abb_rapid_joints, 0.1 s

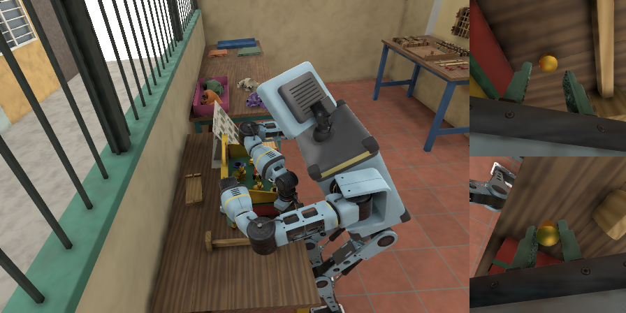R joints 124 -2 -103 120 -93 76 -13, 268 58 86, 0 0 -100, 71 71 0, 29. L joints 110 17 -90 91 -99 88 43, 505 33 69, 0 0 -100, 51 86 0, 44. Torso joints 378. Base. Camera 441 932 1065, 2 -81 -58, -100 3 -8
T_ROB_R: MoveAbsJ [124.1,-2.2,-103.4,120.3,-92.8,75.9,-12.6], vmax, fine, tool0;
T_ROB_R: g_MoveTo 28.6;
T_ROB_L: MoveAbsJ [109.5,16.7,-89.8,90.5,-99.0,87.6,43.4], vmax, fine, tool0;
T_ROB_L: g_MoveTo 44.3;
Set_torso [378.4];
Set_base [0.0,0.0,0.0];

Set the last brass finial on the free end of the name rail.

T_ROB_R: g_MoveTo 0.0;
T_ROB_L: MoveAbsJ [109.1,16.8,-90.1,90.4,-99.4,87.2,43.4], vmax, fine, tool0;
Set_base [-0.2,0.0,0.0];
